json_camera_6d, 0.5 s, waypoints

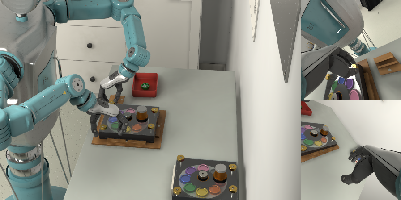R -134 101 1592, 0 82 57, 98 -12 18, 60, tips 15 10 124, 24 84 125, 7 84 125. L -149 4 1916, 0 83 56, 98 -12 17, 14, tips 19 -32 124, 23 -61 126, 6 -61 125. Base. Camera 1150, -1 -82 -57
{"right": {"position": [-0.134, 0.101, 1.592], "rotation": [-0.217, -0.553, 0.805, 0.976, -0.124, 0.177], "gripper": 0.060, "thumb": [0.015, 0.010, 0.124], "index": [0.024, 0.084, 0.125], "middle": [0.007, 0.084, 0.125]}, "left": {"position": [-0.149, 0.004, 1.916], "rotation": [-0.212, -0.552, 0.806, 0.977, -0.120, 0.175], "gripper": 0.014, "thumb": [0.019, -0.032, 0.124], "index": [0.023, -0.061, 0.126], "middle": [0.006, -0.061, 0.125]}, "base": [0.000, 0.000, 0.000]}

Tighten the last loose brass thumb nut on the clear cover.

{"right": {"position": [-0.134, 0.102, 1.592], "rotation": [-0.217, -0.554, 0.804, 0.976, -0.125, 0.177], "gripper": 0.060, "thumb": [0.015, 0.010, 0.124], "index": [0.024, 0.085, 0.125], "middle": [0.007, 0.084, 0.125]}, "left": {"position": [-0.150, 0.005, 1.915], "rotation": [0.235, -0.548, 0.803, 0.972, 0.130, -0.196], "gripper": 0.000, "thumb": [0.013, -0.045, 0.120], "index": [0.023, -0.052, 0.122], "middle": [0.006, -0.055, 0.123]}, "base": [0.000, 0.000, 0.000]}
